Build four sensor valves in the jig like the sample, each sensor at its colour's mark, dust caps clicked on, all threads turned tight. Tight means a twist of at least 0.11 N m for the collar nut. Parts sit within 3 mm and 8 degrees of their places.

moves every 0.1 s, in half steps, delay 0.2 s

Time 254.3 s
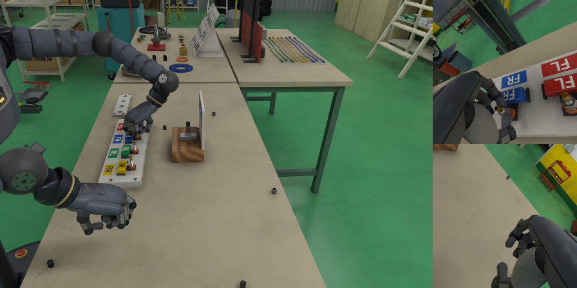C532 R451626369506600503587494549015t517526606i517568608m507544574r490540566l479539559e360576313 L435648496494600497587506548003t518467607i518442609m507455563r489458556l478458551e400583550

L501500503500424500500t500504500i499496500e455498559
L502500504501404498500t500506499i499492499m500501503r500501502l500501501
L502498504501396498500t500503499i500494499m500501507r501503503l501502504
L501498503498394499500t500500499i500497499m500502507r500501506l500501503e424484571
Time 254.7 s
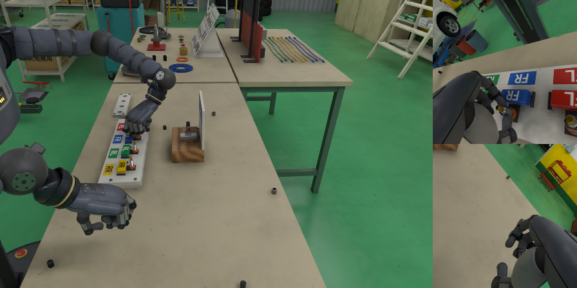C532 R451627369506600503587494549015t517526606i517568608m507544574r490540566l479539559e360576313 L435648496495600496567506574008t518470607i518439609m507455563r489458556l478458551e394584557

L501498503498396499500t500498500m500500506r500501504l501502505
L501500503501400498500m500500505r500500503l500500503e441458546
L499500502499416497500r500500502l500500503e464448527
L499498502499436497500r500500502l500500502
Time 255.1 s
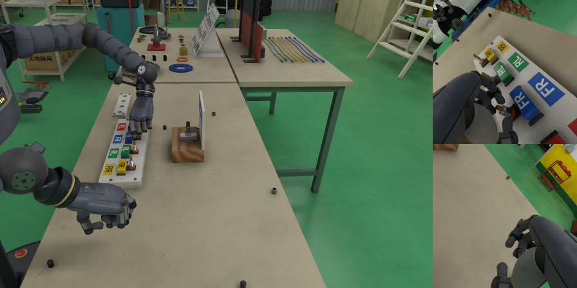C532 R451626369506600503587494549015t517526606i517568608m507544574r490540566l479539559e360576313 L436648497500600495488505599012t518472606i518434608m507457571r490460562l478460556e377578573

L499498502498448499500r500500502
L498498499500452500500m500500501r500500502e489482507
L498500499500450500500r500500502l501500501
L497500501500446500500
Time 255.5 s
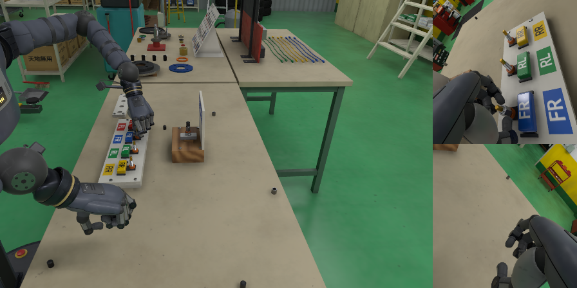C532 R451626369506600503587494549015t517526606i517568608m507544574r490540566l479539559e360576313 L436648497502600496448505585011t518471606i518434608m507457573r490460564l478460558e374570575

L499500502500446500500
L502500501501444498500l500501501
L502500501501432498500
L500500500501414498500
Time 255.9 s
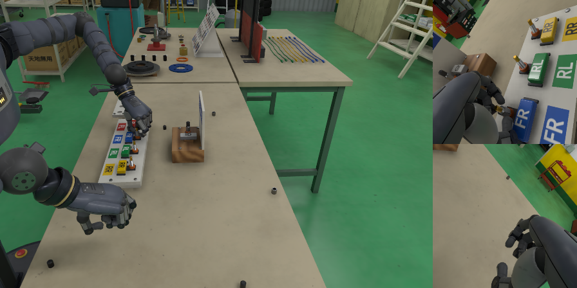C532 R451626369506600503587494549015t517526606i517568608m507544574r490540566l479539559e360576313 L435648497503600497420504560011t518471606i518434608m507457574r490460566l479460559e372574576

L500498500501400498500
L500498500501394498500e572540443
L498500499501404498500
L498500499503422499500
